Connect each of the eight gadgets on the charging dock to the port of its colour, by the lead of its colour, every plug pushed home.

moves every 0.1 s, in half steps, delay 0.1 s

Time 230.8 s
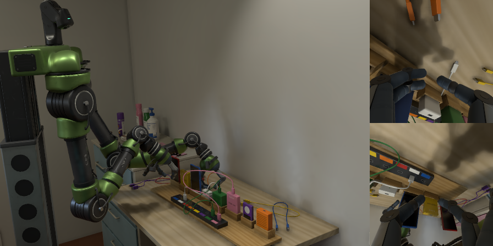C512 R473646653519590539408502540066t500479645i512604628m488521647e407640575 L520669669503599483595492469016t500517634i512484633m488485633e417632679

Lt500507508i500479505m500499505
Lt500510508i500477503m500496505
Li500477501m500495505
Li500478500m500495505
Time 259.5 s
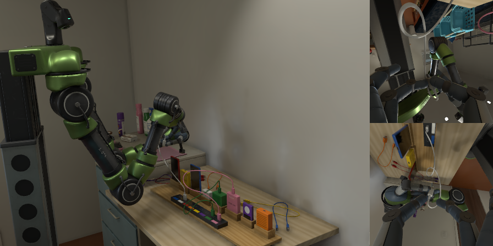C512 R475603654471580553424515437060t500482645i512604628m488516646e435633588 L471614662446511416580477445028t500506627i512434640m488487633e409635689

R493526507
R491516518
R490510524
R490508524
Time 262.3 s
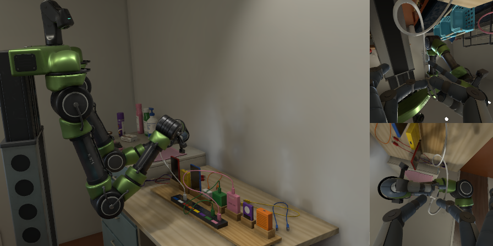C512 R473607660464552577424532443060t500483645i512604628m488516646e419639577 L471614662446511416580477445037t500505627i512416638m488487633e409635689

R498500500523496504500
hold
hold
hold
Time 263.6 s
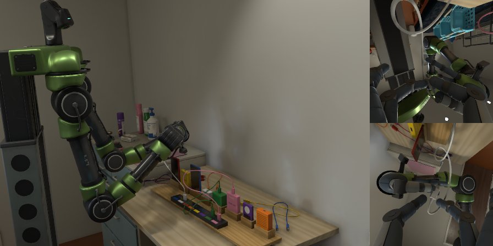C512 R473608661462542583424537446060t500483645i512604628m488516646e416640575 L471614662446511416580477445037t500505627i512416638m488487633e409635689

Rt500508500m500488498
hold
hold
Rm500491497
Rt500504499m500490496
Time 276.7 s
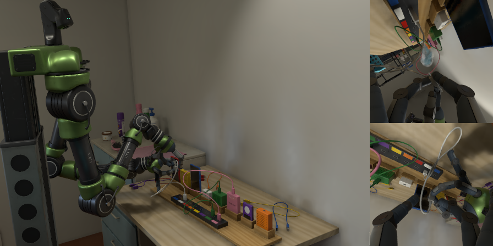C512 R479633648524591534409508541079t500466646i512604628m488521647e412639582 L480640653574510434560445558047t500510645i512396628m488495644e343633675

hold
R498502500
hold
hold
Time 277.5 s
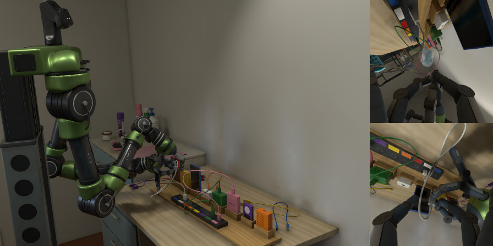C512 R480635649525590535410508543079t500466646i512604628m488521647e412639582 L480640653574510434560445558047t500510645i512396628m488495644e343633675

hold
hold
hold
Rt500520499m500481495
Rt500521500m500477491
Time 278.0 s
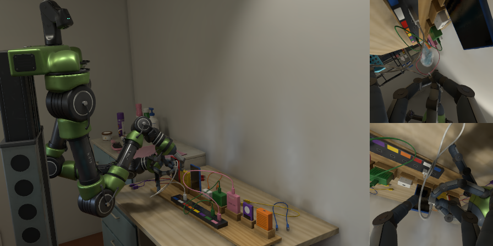C512 R480635650525590535411507545078t500467646i512604628m488520647e412639582 L480640653574510434560445558047t500510645i512396628m488495644e343633675

Rm500478490
Rm500481490 Lt500495499m500505498
R500498498t500504499m500480488 Lt500493498m500506497
Rt500507498m500480488 Lt500490496m500509495
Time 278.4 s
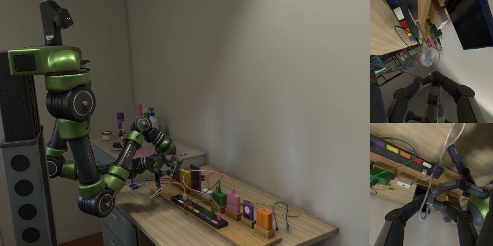C512 R480635650525590535411507545054t500484647i512604628m488507642e412639582 L480640653574510434560445558049t500511646i512396628m488495645e343633675

Rt500511496m500480487 Lt500487494m500511493
Rt500514495 Lt500484492m500514491
Rt500517493 Lt500482490m500516490
Rt500518492
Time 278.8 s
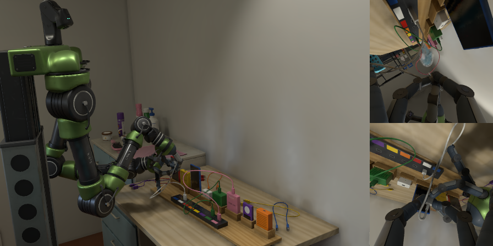C512 R480635650525590535411507545053t500485646i512604628m488507642e412639582 L480640653574510434560445558047t500510646i512396628m488494644e343634675

Rt500519491m500479487
Lt500498500m500507499
Lt500497500m500510498
Lt500495499m500513496
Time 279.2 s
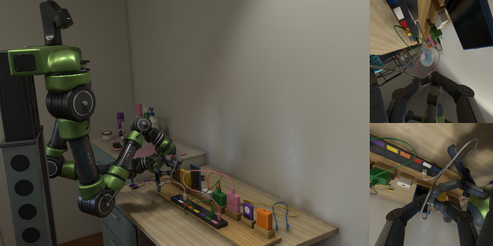C512 R480635650525590535411507545052t500487645i512604628m488508642e412639582 L480640653574510434560445558048t500510646i512396628m488494644e343633675

Lt500513498m500488500
Lt500511496m500489499
Lt500511495m500489498
Lt500506499m500486500
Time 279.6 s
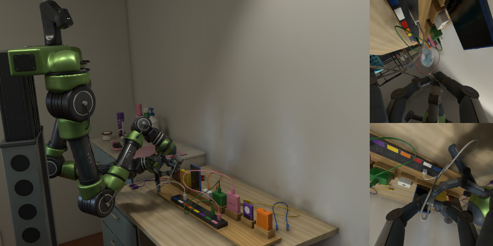C512 R480635650525590535411507545051t500487645i512604628m488508642e412639582 L480640653574510434560445558062t500520644i512396628m488487644e343633675

Lt500501502m500491502
Lt500498503m500495503
Lm500500502
hold
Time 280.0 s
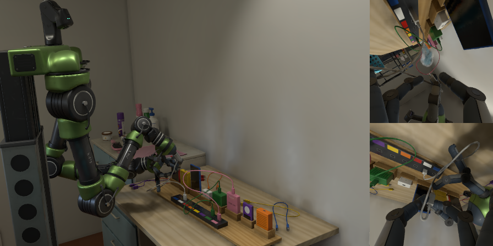C512 R480635649525590535411507545051t500487645i512604628m488508642e412639582 L480640653574510434560445558069t500522645i512396628m488478646e343633675

hold
Lt500499500
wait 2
R503472491 L493494509503502495500
R507446484498500498500 L489488518507506491500
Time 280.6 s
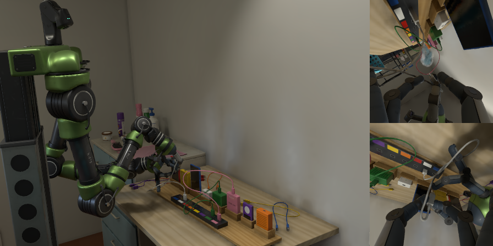C512 R480634649525590535411507545051t500487645i512604628m488508642e412639583 L480640653574510434560444558066t500521645i512396628m488479646e342633675

R512422476489494498500 L492468526519518480500
R513420469482488499500t500500501 L499450527528530477500
R514432461482486499500 L506436533534534488500
R516448455489488498500t500502500 L514434544530530507500
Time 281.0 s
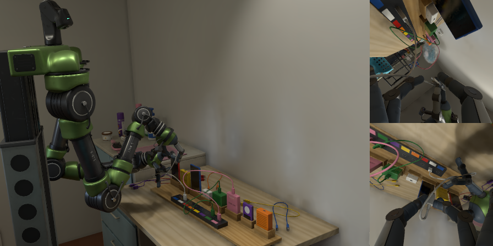C512 R483622644524592529409511539055t500482648i512604628m488504641e419637590 L479632658566512425559431541066t500520645i512396628m488479646e349635669

R519450448505500493500t500509497 L532434557519518525500
R523444447518510487500t500517493 L556440563505506538500
R533446458524520484500t500523489 L584452564495498543500
R548462473524524484500 L608468560492492546500
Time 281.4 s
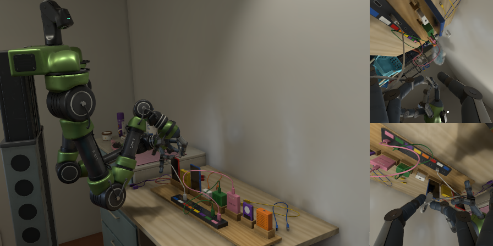C512 R486614637529590533410514541054t500482647i512604628m488504640e421637590 L486623667557526422572438531065t500520645i512398629m488479646e362639670

R565496501516524487500 L625488555492492548500
R579532523507522491500t500503500 L630504548494492550500
R582568539495516495500t500505500 L619516540498492547500
R577596547487510498500t500508499 L603522531501492542500
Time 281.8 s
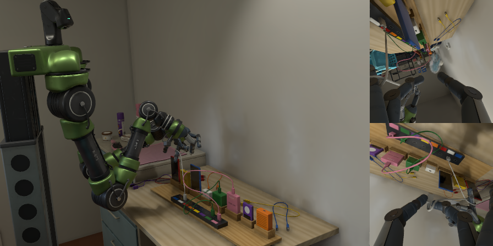C512 R498614638540585536417516554054t500483647i512604628m488505640e423637589 L506622676551537423585462537066t500520645i512397629m488479646e386640680

R565618548484504499500t500515496 L581524522504494536500
R551630546484502501500t500521493 L562522516505496530500
R535632537486498500500t500526489 L543518513506498523500
R523622526488498500500 L530512509505498517500
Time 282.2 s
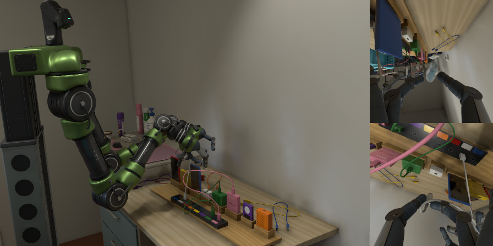C512 R510637646540588526419521555053t500484648i512604628m488505641e422637589 L521627680545549425589480540066t500520645i512396628m488479646e405636687

R511598516492498499500 L517506505504500511500
R504572510494498501500
R498542502
L498496500
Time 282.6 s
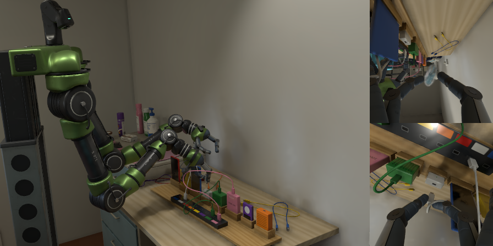C512 R512650648539589523418523553052t500487647i512604628m488508641e420637587 L524629681543552427590484541066t500520645i512397628m488479646e408635688

L498496502500502502500
hold
hold
hold
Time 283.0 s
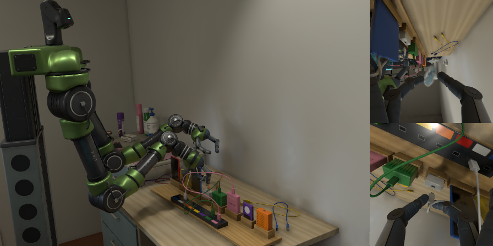C512 R512651648539589523418523553052t500487647i512604628m488508641e420637587 L524629681543552427590484542066t500520645i512397628m488479646e408635688

L506494489
L514494475
L520494466
L520496464
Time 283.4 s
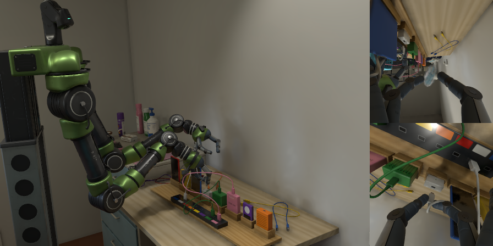C512 R512652648539589522418523553052t500487647i512604628m488508641e420637587 L526629678543553427590484541066t500520645i512396628m488479646e410635687

L514498473
hold
hold
hold
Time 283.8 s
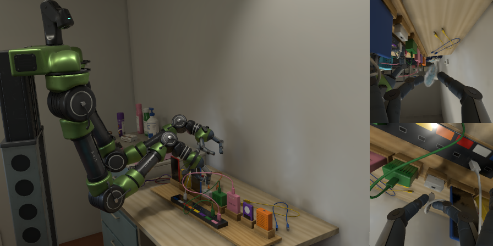C512 R512652648539589522418523553052t500487647i512604628m488508641e420637587 L528629675542553426590485540066t500520645i512396628m488479646e411634687

hold
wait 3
L507498483
L515498471
L515498471
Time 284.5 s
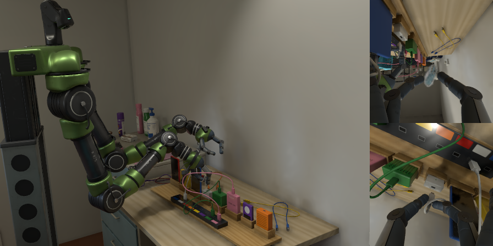C512 R512652648539589522418523553051t500487647i512604628m488507641e420637587 L529629673542553426590485540066t500520645i512396628m488479646e412634686

hold
hold
hold
hold
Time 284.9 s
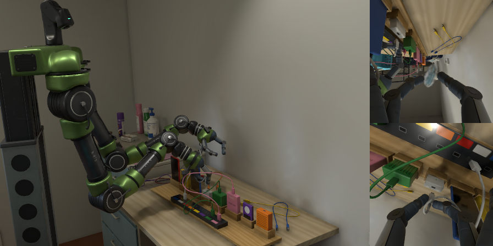C512 R512652648539589522418523553051t500487647i512604628m488507641e420637587 L530628671542553426590485540066t500520645i512396628m488479646e413634686

hold
hold
hold
hold
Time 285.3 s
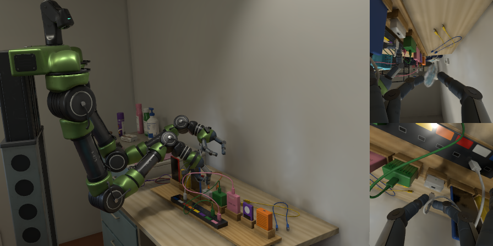C512 R512652648539589522418523553051t500487647i512604628m488507641e420637587 L530628671542553426590485540066t500520645i512396628m488479646e413634686

R503506504490500502500
R507514505483500505500
R505520505483500505500
R503522504
